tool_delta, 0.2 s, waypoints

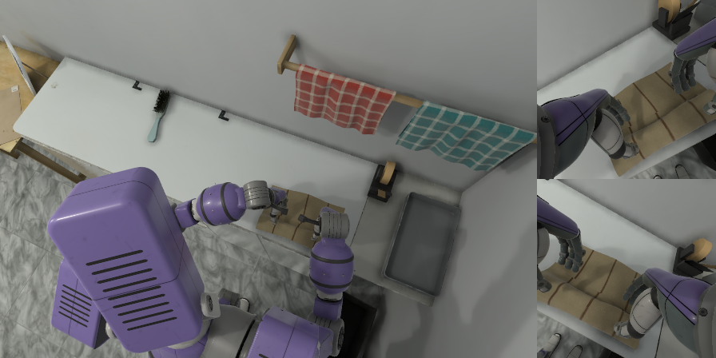R 66 1104 244, -29 91 -31, 36 40 84, 43, tips 15 18 124, 21 75 125, 4 75 125, -12 76 122. L -60 1105 299, -3 91 -41, -37 -40 -84, 43, tips 15 -18 124, 21 -76 125, 4 -76 125, -13 -76 122. Base. Camera 1965, -8 93 36, 100 8 0

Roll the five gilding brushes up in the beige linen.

R504544481476501497500t499500500i501499500m500500500r500500500 L500456480524500504499t500500500i500500500m500500500 B500500500
